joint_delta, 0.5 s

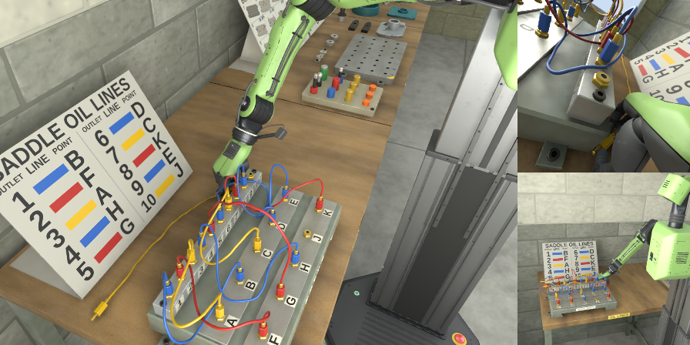R joints -50 62 83 1 73, 224 -529 -2, 0 3 -100, 98 -22 0, 12, tips 17 27 106, 18 66 108, 7 44 66, -10 41 59. Torso joints 869. Base. Camera 851 -136 706, -67 -35 -65, -48 88 3

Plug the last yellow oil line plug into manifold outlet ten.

R484493423640533488t501505498i501493497m500501497r500501498
